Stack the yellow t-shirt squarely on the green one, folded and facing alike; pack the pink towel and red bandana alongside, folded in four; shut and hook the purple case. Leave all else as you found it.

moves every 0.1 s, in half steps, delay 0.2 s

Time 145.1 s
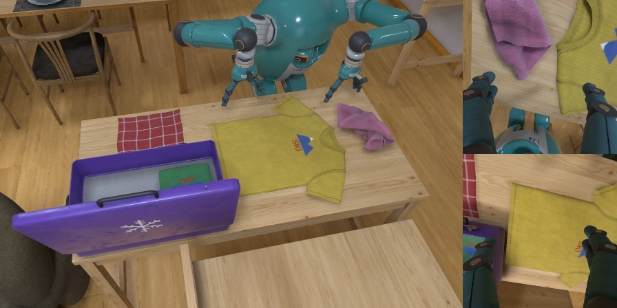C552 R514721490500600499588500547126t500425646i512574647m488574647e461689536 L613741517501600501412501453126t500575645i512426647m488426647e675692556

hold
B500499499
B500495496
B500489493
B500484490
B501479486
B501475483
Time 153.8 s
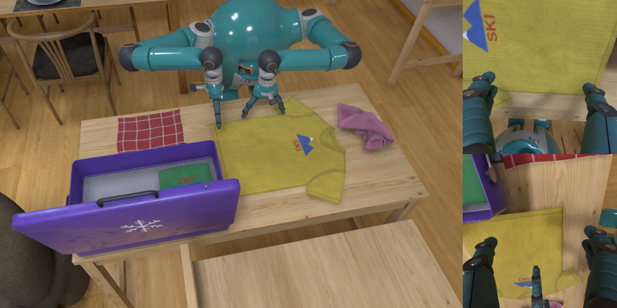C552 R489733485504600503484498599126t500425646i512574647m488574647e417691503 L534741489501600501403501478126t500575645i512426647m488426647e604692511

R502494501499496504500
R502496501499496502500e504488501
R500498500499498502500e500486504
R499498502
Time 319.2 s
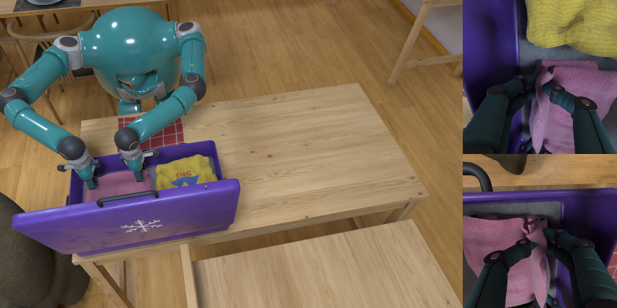C552 R385762425496598518478481596002t500490644i512511646m488510646e327703459 L423763434496598518522519404002t500511644i512491646m488493647e470707483

hold
L500500500
R501498498
R500492496498500499500 L501494498498500499500
R500486494494500498500 L502486494494500498500
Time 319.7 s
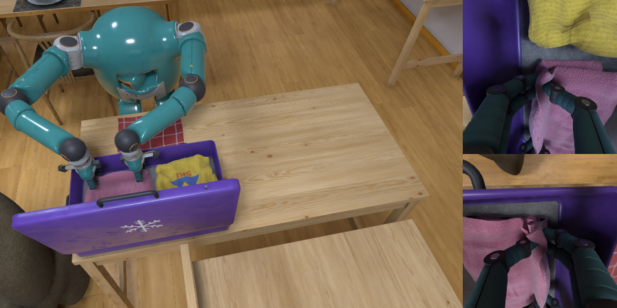C552 R385763426496598520478480595002t500490644i512511646m488510646e327704459 L423764435495598520521520404002t500511644i512491646m488493647e469708483

R502478490490500498500 L504476491490500498500
R503472486486500497500 L503470486486500497500
R503468482486500497500 L505470482486500497500
R501470481488502498500 L505470481486500497500
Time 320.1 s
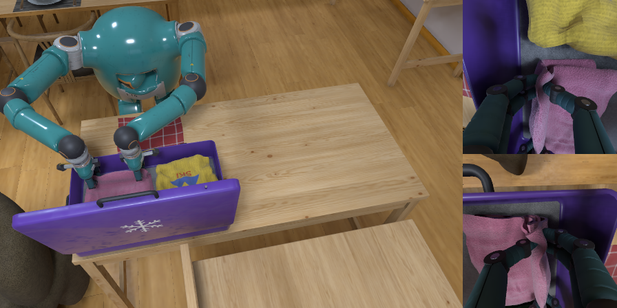C552 R385760425496599516478484596002t500490644i512510646m488510646e326702459 L423761433496599516522516404002t500511644i512491646m488493647e470706483

R503470480488502498500 L505470481488500498500
R503470480488500498500 L505472481488500498500
R504472478486500497500 L505472481486500497500
R504472478484500496500 L505470481486500497500
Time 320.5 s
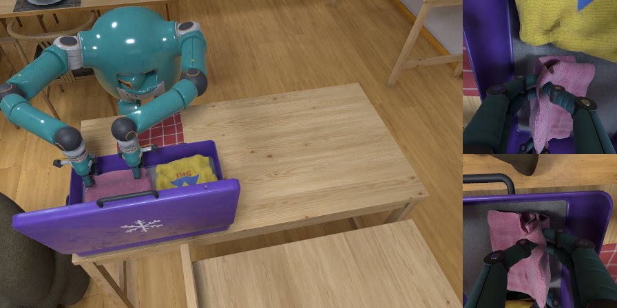C552 R386753420499600506478494597002t500490644i512510646m488509646e326699460 L424755429499600506522506403002t500512644i512492646m488493646e471701484

R504472478484500498500 L506472479486500497500
R503472480485500499500 L506472479484500496500
R504474478486500497500 L506472479484500496500
R504474478484502496500 L506474479486500497500
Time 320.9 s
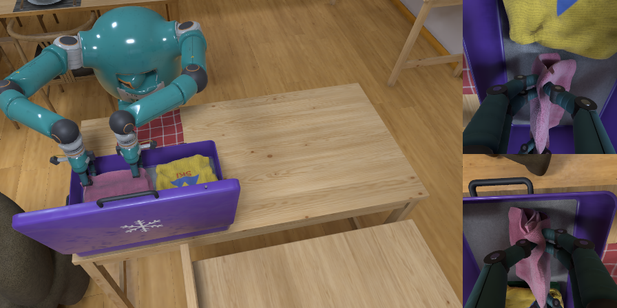C552 R387747416501600495478505597002t500490644i512510646m488509646e325696461 L425749425501600496522496403002t500512644i512492645m488493646e471697485

R504474478484502496500 L504474478486500497500
R504474478486500497500 L504474478486500497500
R506474474486500497500 L507476477486500497500
R506476474486500497500 L507478475486500497500
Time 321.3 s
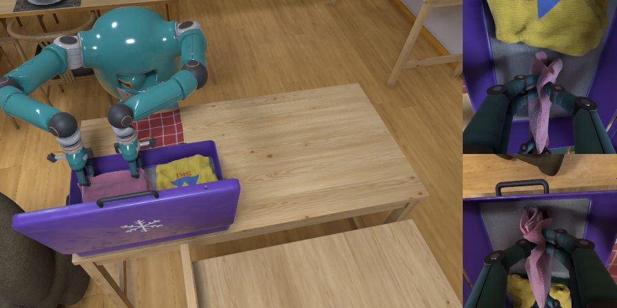C552 R388742411503599485479516596002t500490644i512510645m488509646e325694461 L426743420503599485522485404002t500512645i512492645m488493646e471694485

R506478474484500496500 L506476472484500496500
R504480472484500496500 L506478472482500495500
R505484470484500496500 L506484472482500495500
R505488470484500496500 L507486471484500496500
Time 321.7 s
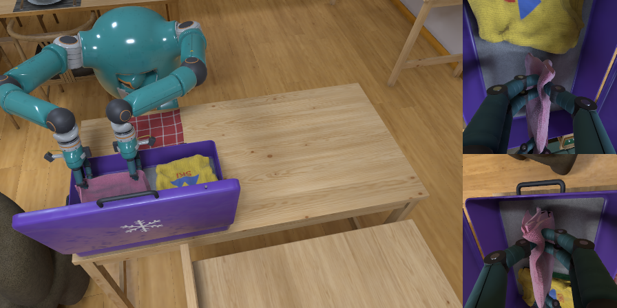C552 R389736405506597475479526594002t500490644i512510645m488509646e325692461 L428738414506597475521474406002t500512645i512492645m488493646e471691486

R506490468484500496500 L508490469486500497500
R506492468486502497500 L508490467486500497500
R507494466488502498500 L508492467488500498500
R507494466486500497500 L508492467488500498500
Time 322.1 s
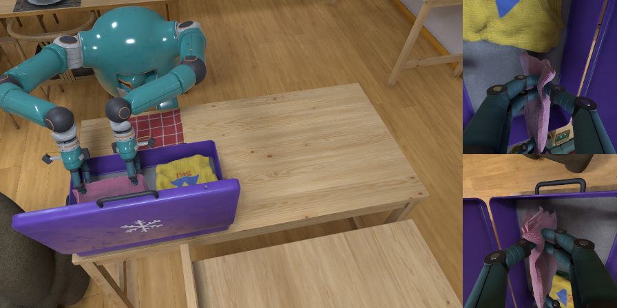C552 R390733398508593464479537591002t500489644i512509645m488509646e326692461 L429734407508593464520463409002t500512645i512492645m488494646e470690486

R507494466486500497500 L508494467486500497500
R507494466486500497500 L507494466484500496500
R506496468484500498500 L508498469484500496500
R505500470482500497500 L508500469484500496500
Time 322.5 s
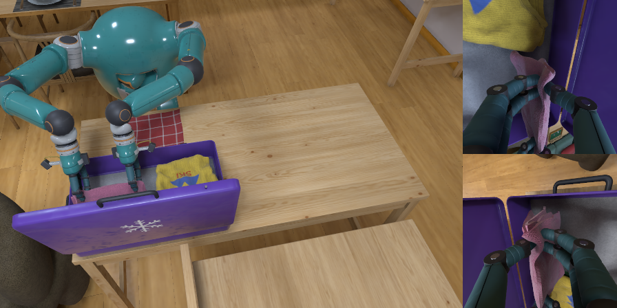C552 R392732391510589456481545587002t500489645i512509645m488509646e327693461 L431733400510589456519455413002t500512645i512492645m488494646e468690486

R506510472486500497500 L507510471486500497500
R505520476491500496500 L505518476490500498500
R501516485 L505516487
hold
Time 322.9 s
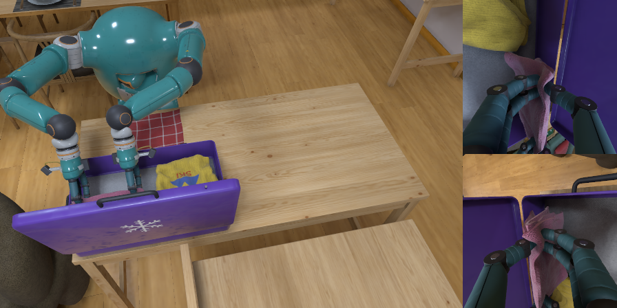C552 R394732384512584447481555582002t500489645i512509645m488508646e328694460 L432733393512584447518445418002t500513645i512493645m488494646e467692485

R500498500
hold
hold
R501512498 L501512496
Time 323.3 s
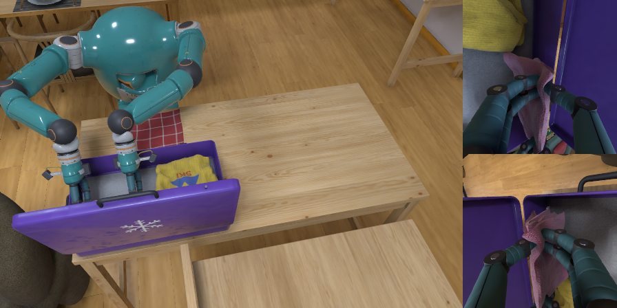C552 R394734382513583445482556580002t500489645i512509645m488508645e328695460 L433735391512583445518444419002t500513645i512493645m488494646e467693485

R500524496 L501524496498498499500
R498528506502500501500 L498528506502500501500
R495522519506502502500e493498502 L497522520506500500500
R493518529509502504500 L496516528510500502500
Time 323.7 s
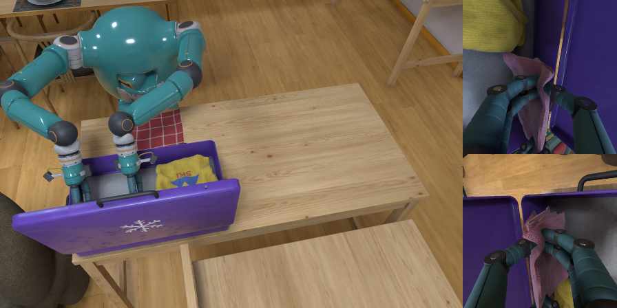C552 R394736382513583445482556581002t500489645i512509645m488508646e328697460 L433738391513582445518443420002t500513645i512493645m488494646e467694485

R492514531510500502500 L495516530510500502500
R492516531512500502500 L493518529514500503500
R491514529516500504500 L493516529516500504500
R493516529518500503500 L492514531518500505500
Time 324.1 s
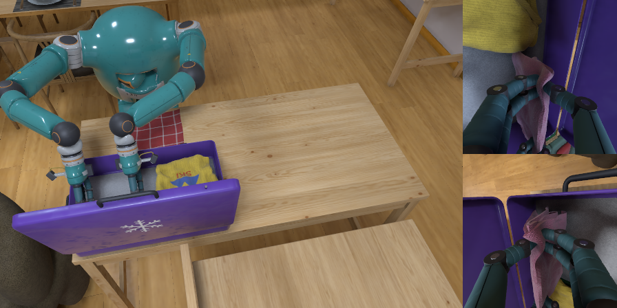C552 R393741387511586450481551584002t500489645i512509645m488509646e327697460 L432742396512586450519449416002t500513645i512493645m488494646e470695485

R493516529518500503500 L495514530518500505500
R493516529516500504500 L495516530516500504500
R493514529516500504500 L493516529514500503500
R492514531516502504500 L493516529516500502500
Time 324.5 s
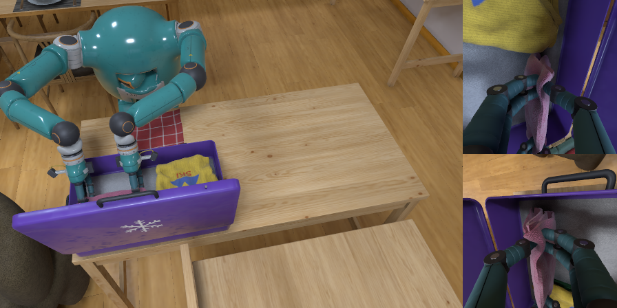C552 R391744394509592461480540589002t500489645i512509645m488509646e326697460 L430745403509591461520460411002t500512645i512492645m488493646e470696485

R493514529516502504500 L495516530516500502500
R493516529516500504500 L495516530516500504500
R493516529516500502500 L495516530518500505500
R493516529518500503500 L493516529518500505500
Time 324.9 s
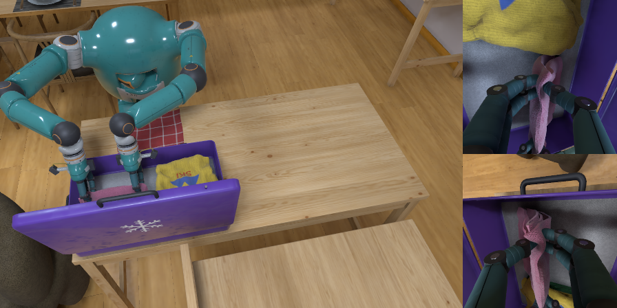C552 R390747400506596471479530593002t500490644i512510645m488509646e326697460 L429749409507595471521470407002t500512645i512492645m488493646e471697484

R493518529518500505500 L493518529518500505500
R494518528518500505500 L493518529518500505500
R493518529518500505500 L496518528518500503500
R493516529518500503500 L494518528518500503500
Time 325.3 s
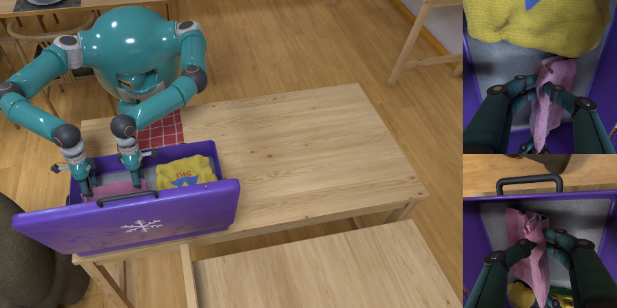C552 R388751407504598483478517596002t500490644i512510646m488509646e326699460 L427752416504598483522483404002t500512645i512492645m488493646e471699484

R493516529518500503500 L493518529518500505500
R494518528518502505500 L495518530518500505500
R494518528518500505500 L496518528518500505500
R494518528518500505500 L494518528518500503500
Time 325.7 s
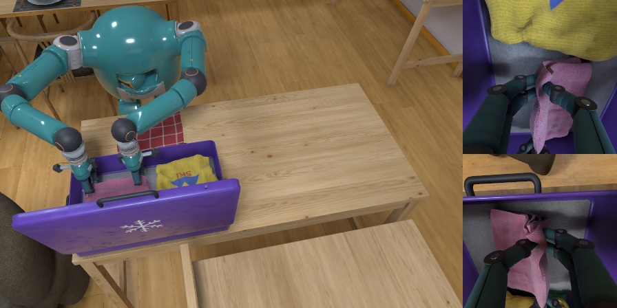C552 R387755414501600496478504597002t500490644i512510646m488509646e326700460 L425756423501600496522496403002t500512644i512492646m488493646e470702484

R493518529516500502500 L494518528516500502500
R493518529516500502500 L493520529516502504500
R494518528518500505500 L494520528518502505500
R495516524516500504500e505506498 L495516524516500504500
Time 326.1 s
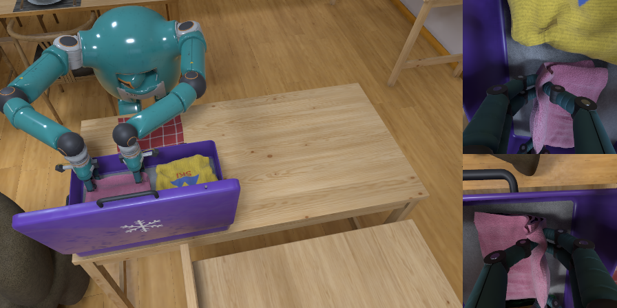C552 R386759420498600509478491597002t500490644i512510646m488509646e327702459 L424760429498600509523509403002t500511644i512492646m488493647e470704483

R495512518512500502500e505502498 L497512518512500502500
R496506509e500500500 L498506510508500501500
R499502504504502501500 L500502504
hold
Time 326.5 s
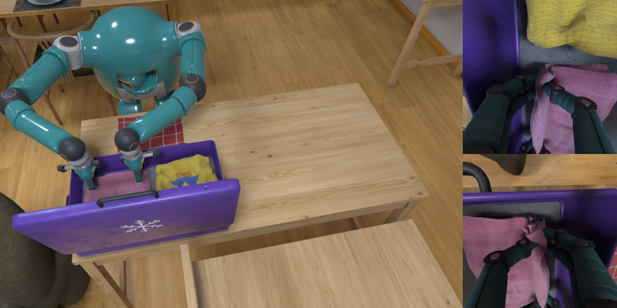C552 R384762425496598519478480596002t500490644i512510646m488509646e327704459 L423764434496598519521519404002t500511644i512492646m488493647e469708483

hold
R500502500 L501502498
R501502498500498500500t500522487i500483491m500482490 Lt500477487i500517491m500518489
R499502497t500505497i500496497m500496497 L501502498t500493496i500502497m500503496
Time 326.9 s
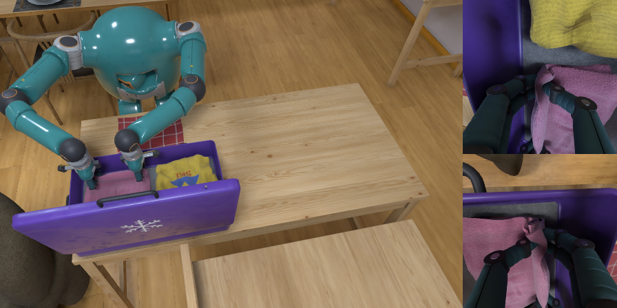C552 R384763426495598521479479595002t500490644i512510646m488509646e327704459 L423764435496598521521521405002t500511644i512492646m488493647e469708483

R500502496t500490501i500508500m500509500 L501504496t500508501i500490501m500489500
Rt500487502i500510501m500512501 L501504496t500512502i500488501m500487500
R501504498t500487502i500510501m500511500 L501502496t500512502i500489501m500488500
R501502498m500507500 L500502496t500510501
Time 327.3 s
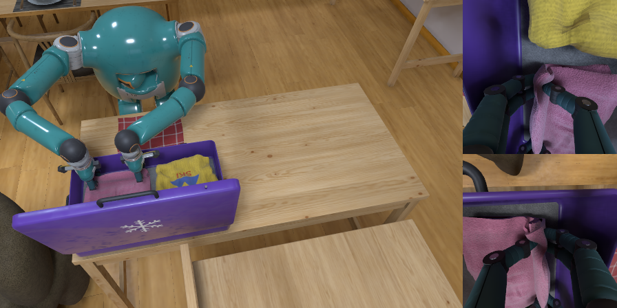C552 R384763425495598521478479595008t500488644i512513646m488512646e328704459 L423764434496598521521521405008t500513644i512487646m488488646e468708483

R501502496i500502500m500502500 Lt500507501i500498500m500498500
Rt500498500m500499500
Rt500500499m500499500 Lt500497499i500504499m500502500
Rt500506499i500496499m500497499 Lt500489497i500508498m500506499
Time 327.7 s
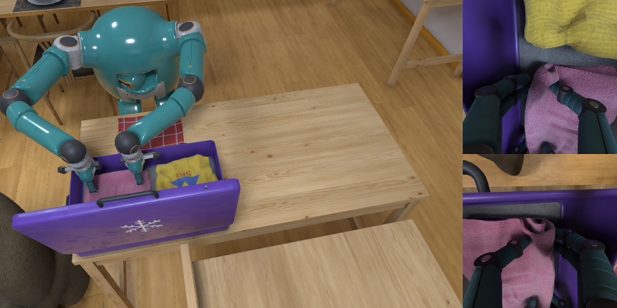C552 R384763425495598521478479595029t500476646i512522647m488523647e328704458 L423765434496598521521521405030t500524645i512477647m488477646e468708483

Rt500510497i500493498m500494498 Lt500483494i500512496m500511497
Rt500513496i500490497m500491497 Lt500485495i500510497m500510497
Rt500509497m500493498 Lt500493499i500505499m500506499
Rt500503500i500497500m500497500 Lt500499501i500501500m500501500
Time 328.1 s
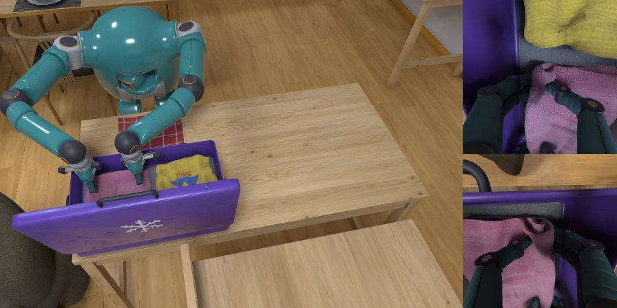C552 R384763425495598521478479595021t500481644i512519646m488520646e328704458 L423765434496598521521521405016t500516643i512484645m488482645e468708483

Rt500499501i500500501m500500501 Lt500501501i500501501m500499501
Rt500498501m500501501 Lt500501501i500501501
Rt500498502i500500501m500501501 Lt500502501i500500501m500499501
Rt500498502i500501501m500501501 Lm500499501
R500494500498500499500t500498501 L501494498497498501500t500502501
R501486498 L501486496
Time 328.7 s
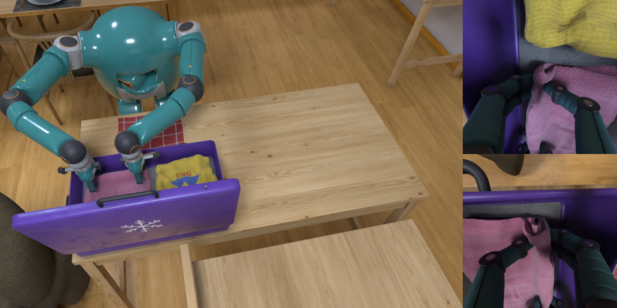C552 R384763425495598521478479595013t500485644i512515646m488516646e328704458 L423765434496598521521521405012t500514644i512486646m488484646e468708483

R501476498496500499500i500499500 L501476496496500499500
R501468498496500499500 L501468498496500499500
R501464498494500498500 L500464500494500500500i500499500
R502462501493500497500 L502462501494500500500
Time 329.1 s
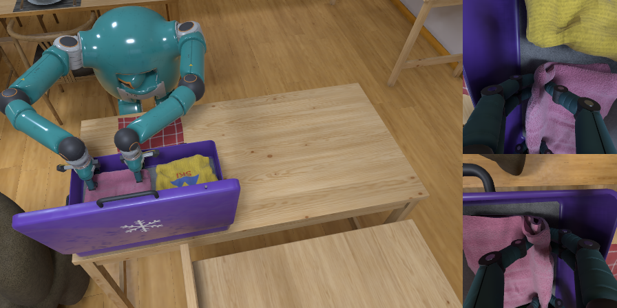C552 R385760425496598519478481596016t500483645i512516646m488517646e328703459 L423761433496598518522519404014t500516645i512485646m488484646e468707483

R501464503493500497500 L501462503493500497500
R499464504492500499500i500501500 L500462506493500497500e513470505
R500464506490500498500 L499464508490500498500t500501500e518470505
R501464509490502498500 L501464509490500498500
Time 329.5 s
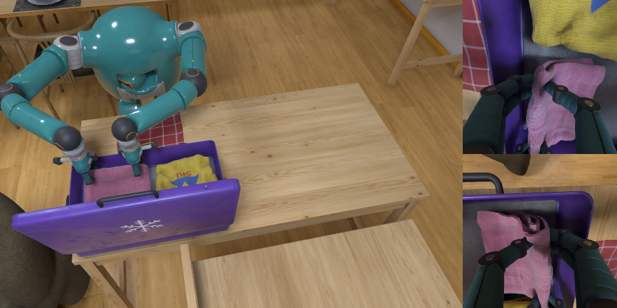C552 R385752425497599514478486597015t500483645i512515646m488517646e326699460 L423753433497599513522514403015t500516645i512485646m488484646e470702484

R502464511490500498500 L502466511490500498500m500499500
R502466516491500496500t500497501i500503500m500502500 L502468516490500498500t500506501i500494500m500495500
R503472520491500496500t500494501i500505500m500505500 L505472521492500499500
R502482516 L504482517494500498500
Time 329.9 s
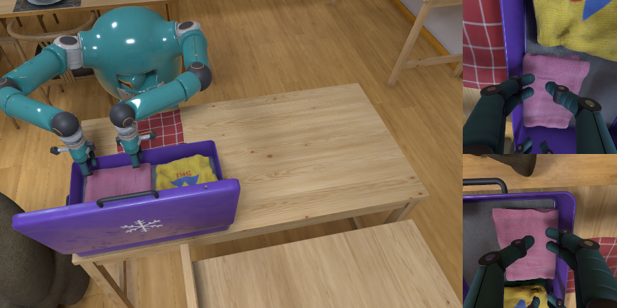C552 R385744427499600506478494597016t500483645i512516646m488517646e323695461 L424746435498600506522506403016t500517645i512484646m488483646e475696485

R502494507t500497500
hold
L498500499
hold
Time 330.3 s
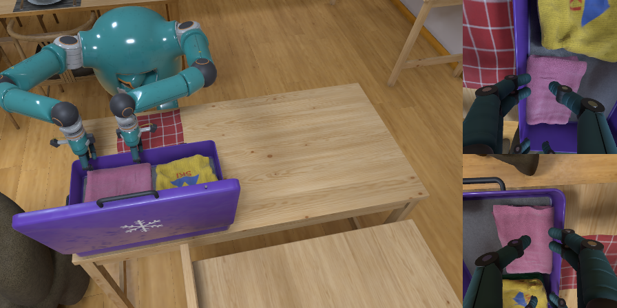C552 R385741429500600502478498598026t500478646i512521646m488521646e320693463 L424742438499600502523502403026t500522646i512479646m488479646e479693487

L500500500 B497498500
B487492499
B474484498
B464478497
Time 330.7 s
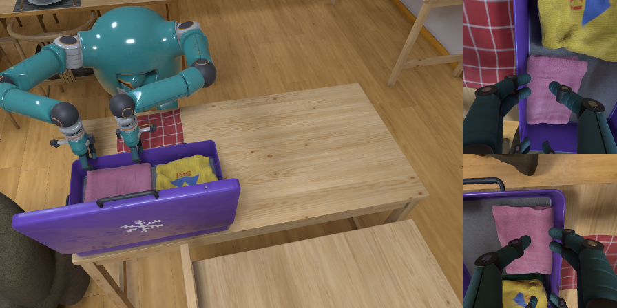C552 R385741430500600503478497597026t500478645i512521646m488521646e320693463 L424743438499600502522502403026t500522646i512479646m488479646e478693487

B462477497
B469482497
B484490499
hold
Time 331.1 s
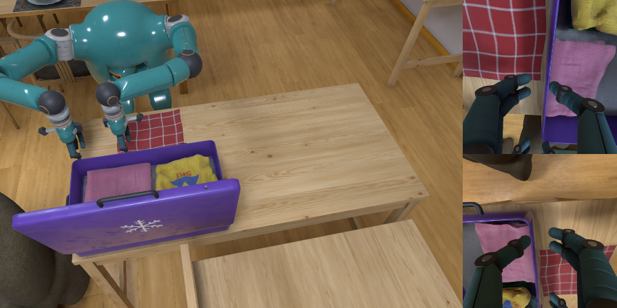C552 R371741443500600502479498598026t500478645i512521646m488522646e308693475 L410742451500600502522502402026t500522646i512479646m488479646e467693497

hold
L503502497
hold
hold
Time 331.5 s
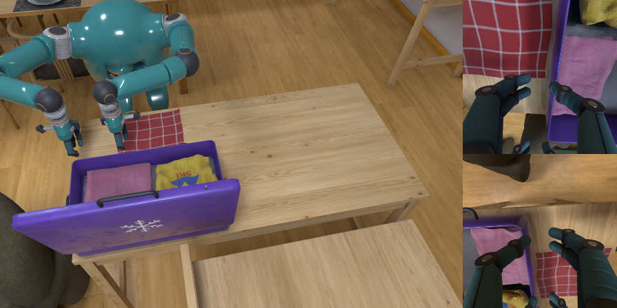C552 R370741444500600503479497598026t500478645i512521646m488522646e305693478 L409743452499600502522502402026t500522646i512479646m488479646e463693501

hold
hold
hold
R505500508t500498500i500502500m500502500 L509500510t500502500i500498500m500498500
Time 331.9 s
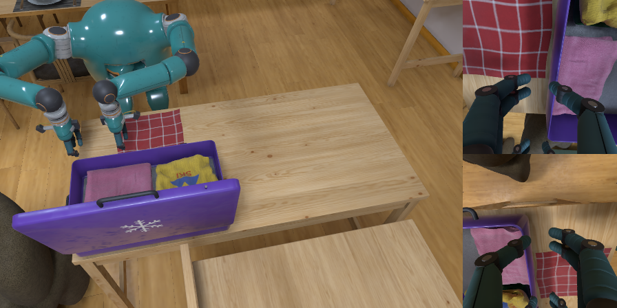C552 R369741444500600503479497598026t500478645i512521646m488522646e305693478 L408743452499600502522502402026t500522646i512479646m488479646e463693501

R515500516t500490500i500510500m500510500 L521500519t500510500i500490500m500490500
R524502526498500499500 L535502531498500499500
R530502535m500507500 L543504538
R531504537497500501500 L546504541
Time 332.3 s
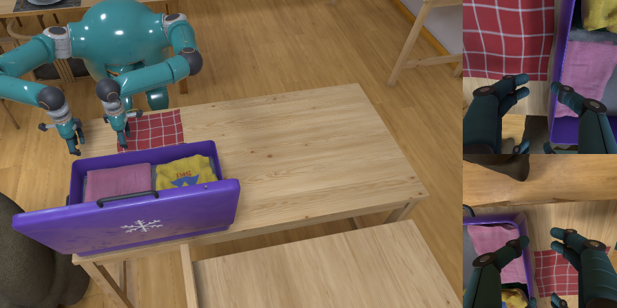C552 R371741446500600502479498598036t500473646i512526647m488526646e305693478 L411742455500600502522502402036t500527646i512474646m488474647e466693501

R533506538 L546504543500500500500
R533508538498498499500 L546506543498498499500
R530506539498498499500 L546508543
R530508539 L546508543500500500500
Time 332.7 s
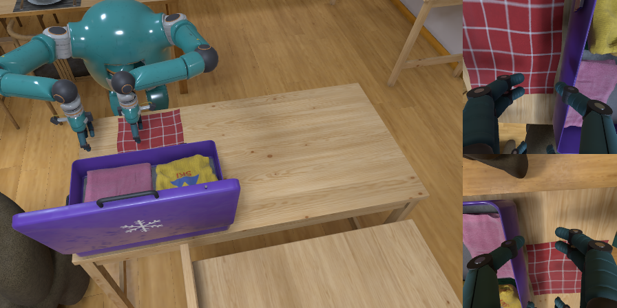C552 R378742455500600501479499598045t500468645i512531647m488531646e307693477 L421743464500600500522500402046t500532646i512469646m488469646e479693506

R530510539 L546508541
R528512539 L544512540
R528514539 L544514542
R528516539 L543516544
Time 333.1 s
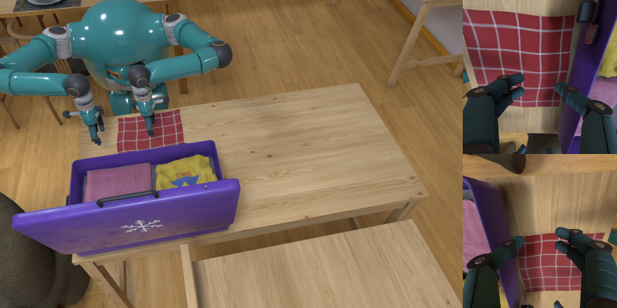C552 R384744463500600500478500598045t500468645i512531647m488531646e311693476 L431745473500600499522500402046t500532646i512469646m488469646e492694513

R528518539 L544518542
R528520539 L542520542
R528522539 L541522539
R527530536500500500500e526504495 L538530536e537500542
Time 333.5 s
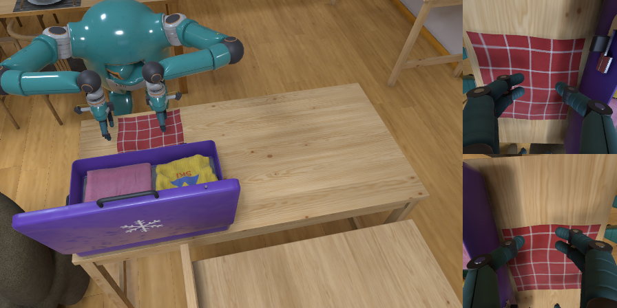C552 R390748471500600500478500598045t500468645i512531647m488531646e315694475 L440749483500600500522500402046t500532646i512469646m488469646e502696521

R522538532 L533536532e533504538
R516536521 L522536521
R509530510 L511532511
R504516501 L505516504
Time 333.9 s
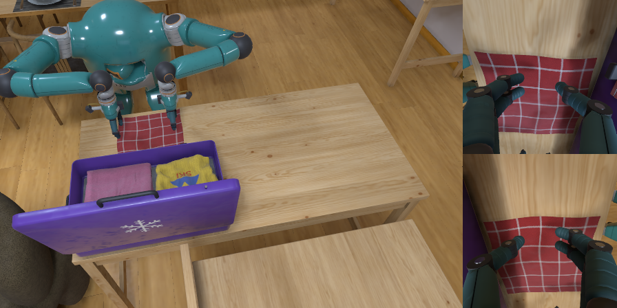C552 R396755479500600500478500598045t500468645i512531647m488531646e321696474 L448756491500600500522500402046t500532646i512469646m488469646e510697530

hold
L500500500
hold
R500502500
R500506500 L500506500
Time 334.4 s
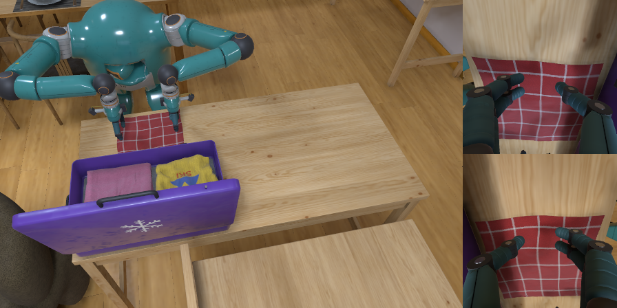C552 R396758479500600500478500598045t500468645i512531647m488531646e322698473 L449759491500600500522500402046t500532646i512469646m488469646e511699532

R500512500 L500514500
R498520499 L502522501
R497528501 L501528503
R497532501 L501530503502500501500
